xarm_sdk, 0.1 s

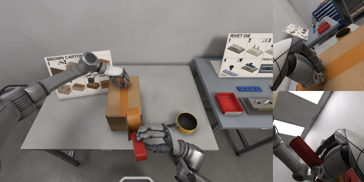R 275 -11 1132, -6 100 0, 47 3 88, 16, tips 16 34 134, 26 68 136, 6 65 134, -11 61 130. L 640 78 992, 2 -26 -97, -6 96 -26, 4, tips 17 -40 134, 25 -61 136, 7 -61 135, -11 -61 131. Base. Head 0 52. Camera 127 0 1589, 62 0 -79, 0 -100 0
right.set_servo_cartesian([274.7, -11.0, 1132.2, 89.8, -28.1, -176.5])
right.set_gripper_position(134)
right.move_thumb(15.8, 33.9, 134.0)
right.move_index(26.4, 68.0, 135.9)
right.move_middle(6.3, 64.9, 134.5)
right.move_ring(-11.0, 61.1, 129.9)
left.set_servo_cartesian([639.9, 77.7, 992.3, -164.9, 0.0, -176.4])
left.set_gripper_position(36)
left.move_thumb(16.8, -40.2, 134.2)
left.move_index(24.5, -61.0, 135.6)
left.move_middle(6.7, -60.6, 135.3)
left.move_ring(-11.5, -61.1, 131.2)
base.move(0.0, 0.0, 0.0)
head.move(-0.1, 51.7)

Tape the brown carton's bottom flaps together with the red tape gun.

right.set_servo_cartesian([266.8, 19.1, 1111.7, 89.7, -22.1, -175.9])
right.set_gripper_position(11)
right.move_thumb(16.2, 76.8, 112.5)
right.move_index(21.8, 42.4, 124.9)
right.move_middle(5.8, 56.2, 130.6)
right.move_ring(-11.0, 53.2, 126.4)
left.set_servo_cartesian([639.6, 78.3, 983.9, -164.9, 0.0, -176.5])
left.set_gripper_position(149)
left.move_thumb(14.7, -26.6, 136.7)
left.move_index(24.4, -60.5, 134.9)
left.move_middle(6.7, -60.9, 134.8)
base.move(0.0, -0.1, 0.0)
